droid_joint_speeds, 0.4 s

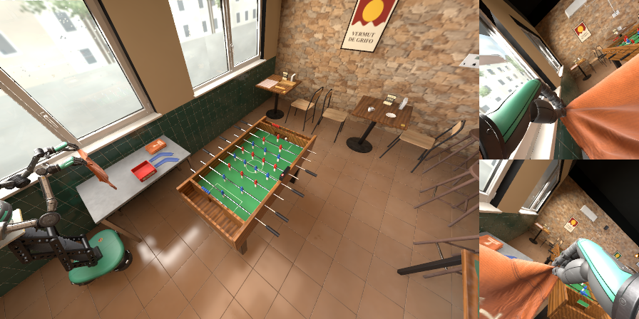R joints 52 14 -37 106 -1 -80 40, 598 -49 543, 58 1 -82, 82 1 58, 0, tips 16 41 124, 23 53 127, 3 48 126, -13 47 121, -28 49 109. L joints 26 41 -6 110 27 -57 20, 598 319 482, 57 0 -82, -82 0 -57, 0, tips 15 -38 126, 22 -52 126, 9 -53 126, -13 -47 121, -28 -49 109. Torso joints 448. Base. Camera 797 -1573 1436, 48 46 -74, 64 -76 -6

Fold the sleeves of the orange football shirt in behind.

[-0.01, 0.04, 0.03, -0.04, -0.03, 0.07, 0.00, 1.00, 0.000, 0.000, 0.000, 0.000, 0.000, 0.000, 0.000, 0.000, 0.000, 0.000, 0.000, 0.000, 0.000, 0.000, 0.000, 0.23, -0.13, -0.16, -0.27, -0.05, 0.12, -0.08, 1.00, 0.000, 0.000, 0.000, 0.000, 0.000, 0.000, 0.000, 0.000, 0.000, 0.000, 0.000, 0.000, 0.000, 0.000, 0.000, 0.000, 0.000, 0.000, 0.000]
